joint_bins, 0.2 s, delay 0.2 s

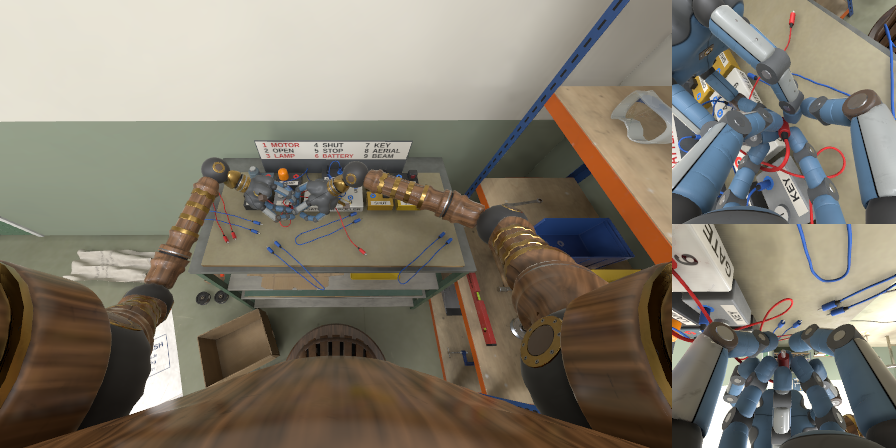R joints 36 53 -98 96 77 -48 -81, 611 139 146, 1 71 -71, -70 51 50, 27, tips 0 -23 177, 21 0 176, 2 23 177, -23 -2 177. L joints 68 35 -78 95 82 -88 18, 611 167 160, -5 -75 -66, -100 4 3, 58, tips 0 39 179, 14 -2 179, 0 -39 179, -14 1 180. Torso joints 572. Base. Head 0 60. Camera 104 1 919, 50 0 -87, 0 -100 0

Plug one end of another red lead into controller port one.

134 131 126 132 133 126 123 38 128 127 129 128 128 128 128 128 128 128 128 128 128 128 128 128 128 128 128 76 128 128 128 128 128 128 128 128 128 128 128 128 128 128 128 128 128 128
